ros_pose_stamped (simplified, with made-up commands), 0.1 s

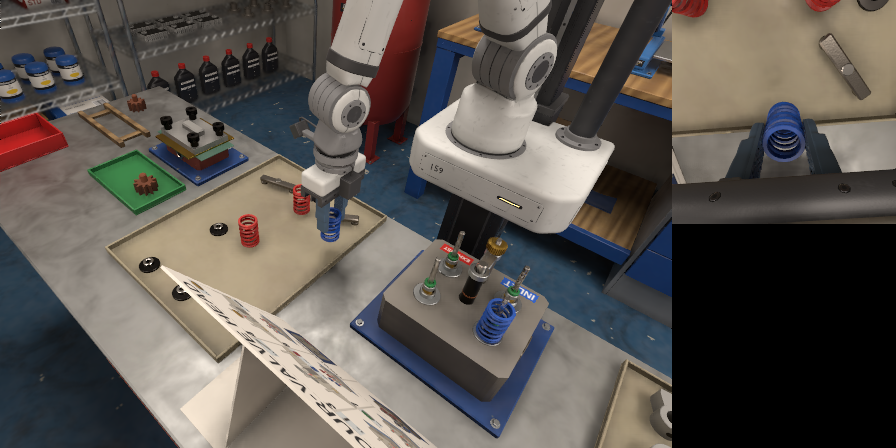R 420 -116 87, 0 0 -100, -100 1 0, 35. Base. Camera 841 207 570, -59 -44 -68, -64 77 6
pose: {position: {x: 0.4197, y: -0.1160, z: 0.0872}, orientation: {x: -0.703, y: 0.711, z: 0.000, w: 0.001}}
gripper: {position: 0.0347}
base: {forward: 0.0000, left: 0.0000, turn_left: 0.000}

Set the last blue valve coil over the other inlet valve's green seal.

pose: {position: {x: 0.4159, y: -0.0805, z: 0.1338}, orientation: {x: -0.703, y: 0.711, z: 0.000, w: 0.001}}
gripper: {position: 0.0000}
